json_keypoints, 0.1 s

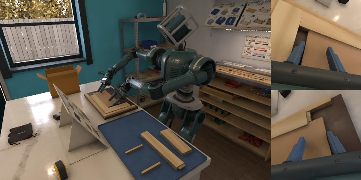R 468 -458 46, 71 19 -67, 0 -96 -27, 55. L 470 -210 47, 71 -19 -68, 0 -96 27, 54. Base. Camera 901 834 626, -48 -78 -40, -85 53 -3
{"right": {"points": [381.9, -480.4, 127.2, 467.6, -422.0, 56.3, 467.7, -493.8, 36.3]}, "left": {"points": [385.0, -186.6, 129.0, 469.7, -245.6, 57.4, 469.8, -174.1, 37.2]}, "base": [0.0, 0.0, 0.000]}

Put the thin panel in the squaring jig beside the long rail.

{"right": {"points": [382.0, -480.2, 127.7, 467.7, -421.6, 57.0, 467.9, -493.3, 36.9]}, "left": {"points": [385.2, -183.5, 132.6, 469.8, -242.7, 61.0, 470.0, -171.2, 40.7]}, "base": [0.0, 0.1, 0.000]}
